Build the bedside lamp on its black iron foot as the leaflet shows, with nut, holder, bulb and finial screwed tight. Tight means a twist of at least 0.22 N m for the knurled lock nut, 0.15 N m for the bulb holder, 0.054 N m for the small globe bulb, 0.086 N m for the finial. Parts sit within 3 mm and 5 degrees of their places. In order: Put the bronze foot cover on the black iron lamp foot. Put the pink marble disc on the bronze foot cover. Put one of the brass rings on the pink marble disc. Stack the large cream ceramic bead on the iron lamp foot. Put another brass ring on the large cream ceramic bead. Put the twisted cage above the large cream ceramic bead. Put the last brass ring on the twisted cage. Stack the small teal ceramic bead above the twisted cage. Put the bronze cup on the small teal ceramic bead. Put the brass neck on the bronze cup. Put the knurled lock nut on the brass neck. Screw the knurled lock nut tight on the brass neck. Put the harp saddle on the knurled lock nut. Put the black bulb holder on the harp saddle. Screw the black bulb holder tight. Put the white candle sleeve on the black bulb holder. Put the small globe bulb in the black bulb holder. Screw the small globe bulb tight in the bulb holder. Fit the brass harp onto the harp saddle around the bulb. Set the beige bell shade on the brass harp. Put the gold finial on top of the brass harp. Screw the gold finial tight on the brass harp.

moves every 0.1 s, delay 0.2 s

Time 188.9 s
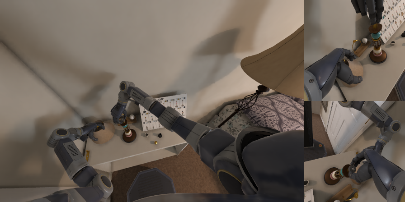C551 R448649336500600500435500424022t515526624i524562625m507564625r490540558l479540552e519602310 L408667319521598496479500402064t515493625i524413626m506414625r490460566l479461560e444631246

R502500500500546500500t500508498m499495498
R501500500501546500500t501509498i499495499m499494498r500501499
R501500500501546500500t502509498i499495498m499493497r499501499
R502500500500546500500
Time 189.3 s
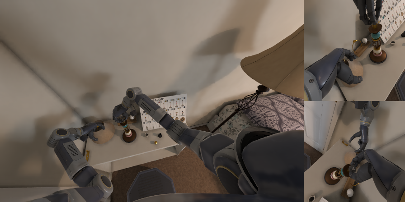C551 R448649336500600500402500480021t514527624i524562625m506564625r490541557l478541551e530616300 L408667319521598496479501402064t515493625i524413626m506414625r490460566l479461560e444631246

R502500500500546500500r500501499
R502500500500546500500
R502500500500546500500
R503500499500546499500
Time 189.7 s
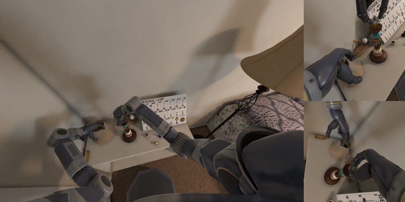C551 R448649336500600500412500548021t515527624i524562625m506564625r490542556l478541551e534624288 L408667320521598496479500402064t515493625i524413626m506414625r490460566l479461560e444631246

R503499499500546499500
R502500499501546499500
R502500499501546499500
R503499499500546499500
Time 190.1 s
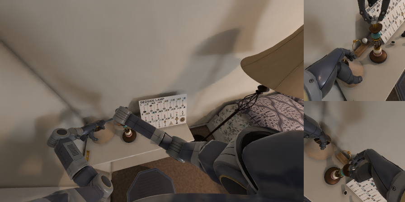C551 R448649336500600499463500593021t515527624i524562625m506564625r490543556l478541551e528625283 L408667320521598496479500402064t515493625i524413626m506414625r490460566l479461560e444631246

R503499499500546499500
R503499498500546500500
R503499498500543500500t500508498m500495498
R503499498500527499500t500509498m500494498
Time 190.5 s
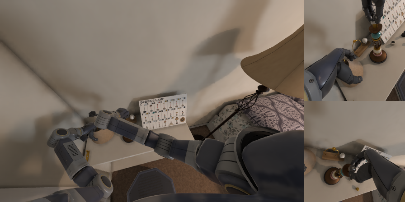C551 R448649337500600500524500597021t516527624i524562625m506563625r490543556l478541551e514618285 L408667319521598496479500402064t515493625i524413626m506414625r490460566l479461560e445631246

hold
hold
hold
Rt500504499i500497499m500497499
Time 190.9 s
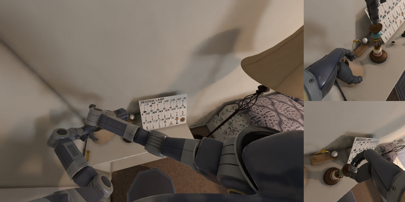C551 R449649336500600500561499579021t516527624i524562625m506563625r490543556l478541551e504612285 L408667319521598496479500402064t515493625i524413626m506414625r490460566l479461560e445631245

Rt500501500i500501500m500500499
Rt500499500i500502500m500502500
R502500498499497500500t499497500i499503500m500503500
R501500499499480501500t499496500i500503500m500504501
R501500499500463501500t499495500i500506500m500506500r500499502l500499501e533521501
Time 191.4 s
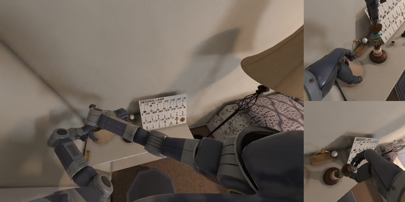C551 R449649336501600500561499579023t516526624i524564625m506564625r490543556l478541551e504611285 L408667319521598496479500402064t515493625i524413626m506414625r490460566l479461560e445631246

R501499499500455500500t500498500i500506500m500505500r500497503l501497503
R501499499500454500500m500504500r500498506l501498505
R501500499500455501500r500499504
R500500499500454501500r500500503l500500503
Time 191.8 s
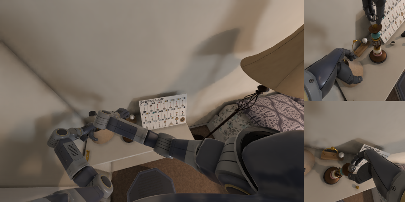C551 R448649336501600500519500598034t515521624i524570625m506570625r490541558l478540552e515619286 L408668320521598496479501402064t515493625i524413626m506414625r490460566l479461560e444631246

R500499499500454500500r500500502
R501499499500455500500r500500502l500500502
R501499499500455501500r500500502
R501500499500454501500r500500502l500500502
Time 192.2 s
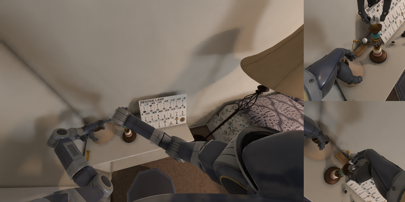C551 R448649336501600500459500591035t515522624i524572625m506572625r490540562l479539556e529625284 L408668320521598496479500402064t515493625i524413626m506414625r490460566l479461560e444631246

R501499500500454501500r500500502
R501500500499454500500r500500502
R501500499499454500500l501500501
R501499499499454500500
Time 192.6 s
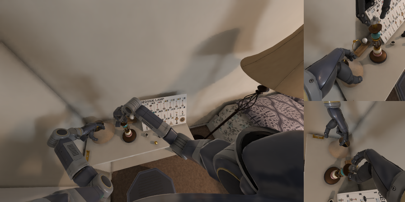C551 R448649336500600501410500544035t515522624i524572625m506572625r490540564l478539558e534624288 L408668320521598496479501402064t515493625i524413626m506414625r490460566l479461560e444631246

R501499499499454500500
R501499499499454500500
R502498499499454500500
R502498499500458501500
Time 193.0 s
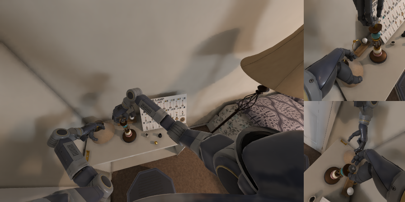C551 R448650336501600500405501467035t515522624i524572625m506572625r490540566l479539560e530615301 L408668319521598496479500402064t515493625i524413626m506414625r490460566l479461560e444631246

R501498498500474501500
L501499499
R502499499
R502499499500500500500
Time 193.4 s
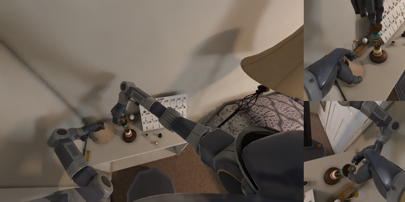C551 R448649336500600500438500421035t515522624i524572625m506572625r490540566l479539560e520602310 L408668319521598496479500402064t515493625i524413626m506414625r490460566l479461560e445631245

hold
Rt500504500i500496500m500496500
Rt500505500i500495500m500495500
hold
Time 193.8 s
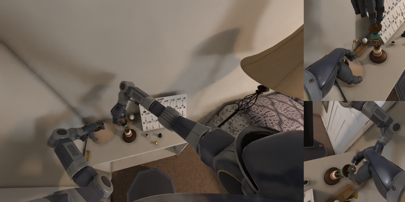C551 R448649336500600500439500421035t515522624i524572625m506572625r490540566l479539560e519601310 L408667319521598496479500402064t515493625i524413626m506414625r490460566l479461560e444631246

Rt499504500i500495500m501495500
Rt499499500i500495500m501495500
Ri500495500m500495500
Ri500495500m500499500
